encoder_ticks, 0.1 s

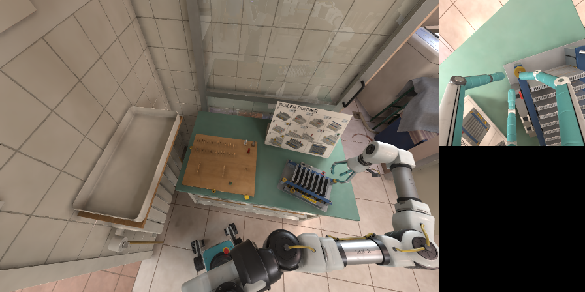R joints 89 116 -85 74 -86 87 57, 216 -780 87, 0 0 -100, 14 99 0, 33, tips 0 -23 200, 20 11 200, -20 11 200. Torso joints 245. Base. Camera 155 -37 992, 47 -18 -86, -36 -93 -1
3056,3363,1076,2892,1074,3039,2696,33,0,-23,200,20,11,200,-20,11,200,245,0,0,2048

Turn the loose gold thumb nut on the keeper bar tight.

3066,3396,1059,2932,1074,3030,2491,33,0,-23,200,20,11,200,-20,11,199,244,0,0,2048
